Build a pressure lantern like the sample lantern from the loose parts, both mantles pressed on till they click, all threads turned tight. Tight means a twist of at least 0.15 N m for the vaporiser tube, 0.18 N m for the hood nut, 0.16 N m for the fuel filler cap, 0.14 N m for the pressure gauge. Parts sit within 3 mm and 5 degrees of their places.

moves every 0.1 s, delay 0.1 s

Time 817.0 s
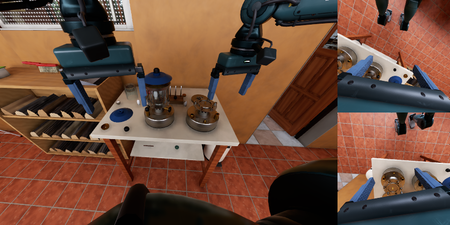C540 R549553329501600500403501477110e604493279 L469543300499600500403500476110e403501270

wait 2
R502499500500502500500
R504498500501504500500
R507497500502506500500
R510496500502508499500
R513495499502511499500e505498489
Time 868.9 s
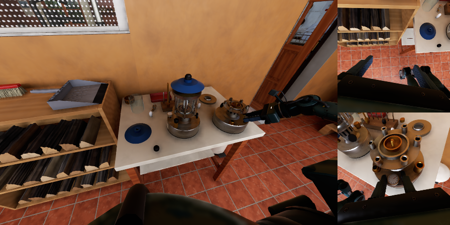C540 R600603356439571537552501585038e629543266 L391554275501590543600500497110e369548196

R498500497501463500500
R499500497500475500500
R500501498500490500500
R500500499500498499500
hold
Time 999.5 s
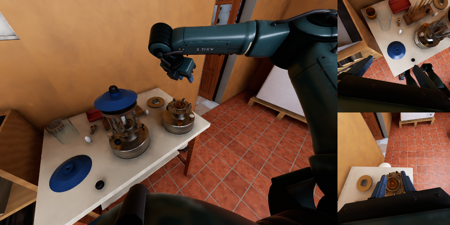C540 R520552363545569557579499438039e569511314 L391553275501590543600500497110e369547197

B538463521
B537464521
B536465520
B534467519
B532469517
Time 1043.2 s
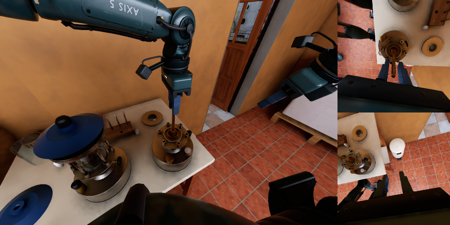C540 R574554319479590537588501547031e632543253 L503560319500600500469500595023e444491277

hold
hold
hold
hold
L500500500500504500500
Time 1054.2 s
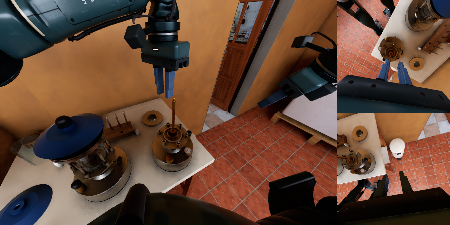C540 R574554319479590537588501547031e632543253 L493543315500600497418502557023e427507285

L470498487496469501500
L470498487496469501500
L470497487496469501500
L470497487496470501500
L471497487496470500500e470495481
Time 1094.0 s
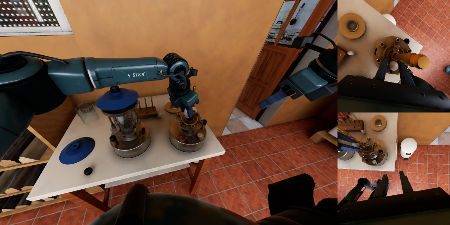C540 R575554319479591537588501548032e632543253 L519578338528594521560500420031e437525293

L485490489
L477485485500499500500
L472482482500498500500
L465476481500494500500
L460472481500491499500e460478480
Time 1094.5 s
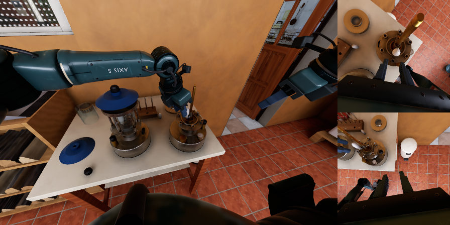C540 R575554319479591537588501548032e632543253 L508571331528594522562500421031e423518289

L458470481500490499500
L457471481500489499500
L456473480500489500500
L454475479500489500500
L453479479500489500500
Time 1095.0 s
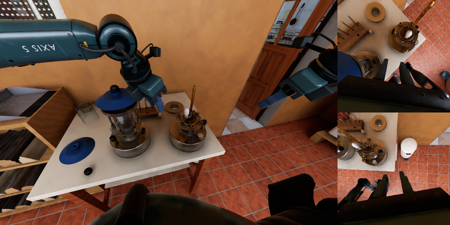C540 R575554319479591537588501548032e632543253 L485556320524593529576500435031e401509274

L452484478500489499500
L450489477500489500500
L449493476500489500500e464504458
L449498476500489500500e466508456
L448501476500489500500e467514454
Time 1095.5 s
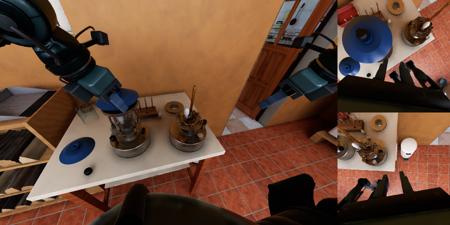C540 R575554319479591537588501548032e632543253 L460550308519592534587500451031e381511253

L448502476500490500500e470518453
L449502476500490500500
L449502476500490500500
L449503476500490500500
L448503476500489500500
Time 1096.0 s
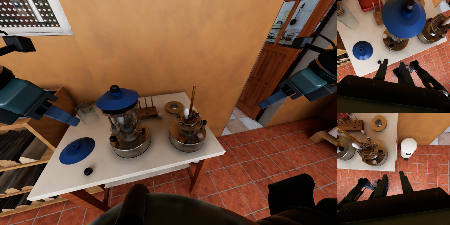C540 R575554319479591537588501548032e632543253 L432551295513591538595499469031e368524227

L448503476500489501500
L448503475500490501500
L448503475501490500500
L450503476501490500500
L453503478500491500500
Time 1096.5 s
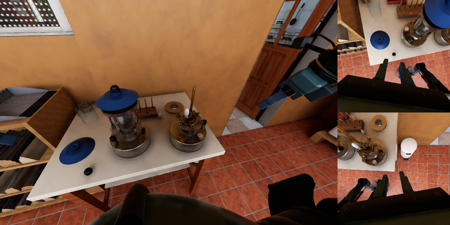C540 R575554319479591537588501548032e632543253 L406553282506590542599499487031e367540202

L463503483500493501500e507520476
L474502488500495501500e505514487
L487501494
L495500498499498500500
hold
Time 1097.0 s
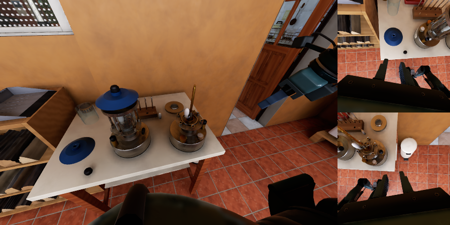C540 R575554319479591537588501548032e632543253 L391554275502590543600499496031e369547194

L500500500500500500500
hold
hold
B501500500
B508497500
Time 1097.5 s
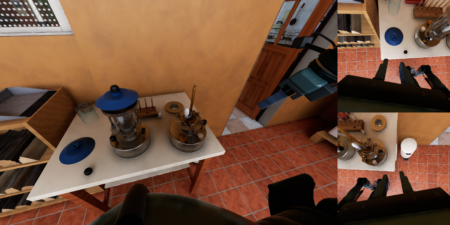C540 R575554319479591537588501548032e632543253 L391554275502591542600499497031e369547194

B521492499
B535486499
B546481499
B553479500
B554478500
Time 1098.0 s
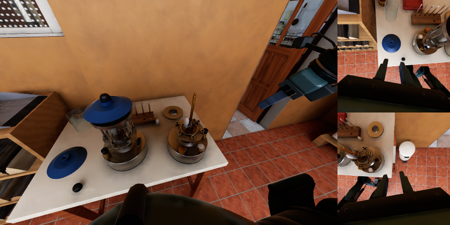C540 R575554319479591537588500548032e632543253 L391554275502590543600499497031e369547194

L500500501 B550480499
B542483499
B530488499
B515494500
hold
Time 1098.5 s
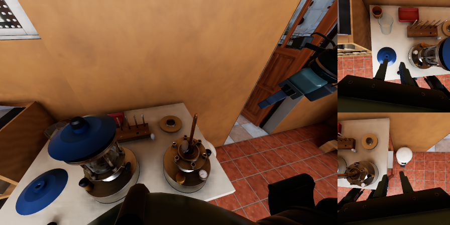C541 R575555319479591536588501548032e631543252 L391554275502591542600499497031e369546194

hold
hold
hold
hold
hold
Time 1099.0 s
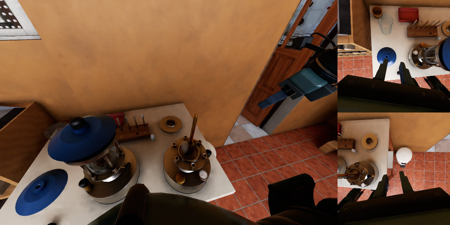C540 R575554319479591537588501548032e632543253 L391554275502591542600499497031e369546194

R493504505500499500510
R485510512500497500500
R476516519499495499500
R468520524499494499500
R463523526499493499500
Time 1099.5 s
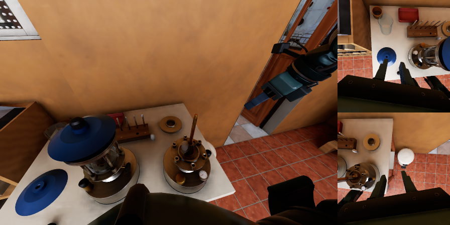C540 R565560326478591534585500553042e630540263 L391554275502591542600499497031e369546194

R461524526499493500500
R460525523500493500500
R459526520500493499500
R457526517500493499500
R455526514499493500500
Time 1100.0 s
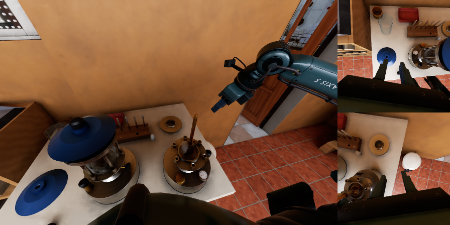C540 R543574338475592530577500564042e621540285 L391554275502591542600499497031e369546194

R455526511499493500500e474503536
R455526508500493499500e473503534
R454526504500493499500e470505533
R454526501499493500500e468507530
R454526498499493500500
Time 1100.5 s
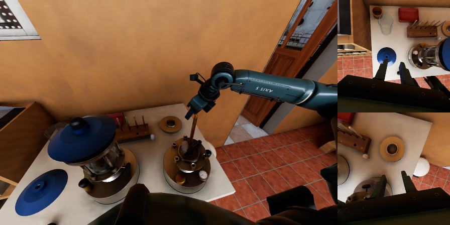C540 R519588341473593524567500574042e605542303 L391554275502591542600499497031e369546194

R454525495500493499500
R454525490500493499500
R455524488500493500500
R457523486499493500500
R460521486499494500500
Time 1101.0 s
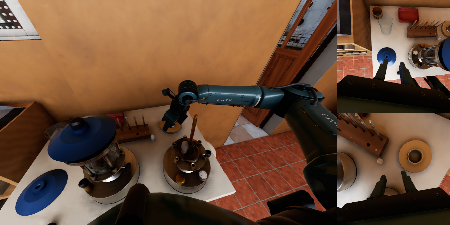C540 R495602336471594520557500582042e585549315 L391554275502591542600499497031e369546194

R469517489500495499500
R479512492500496499500e481504506
R489505496e492500503
Re498499501
hold
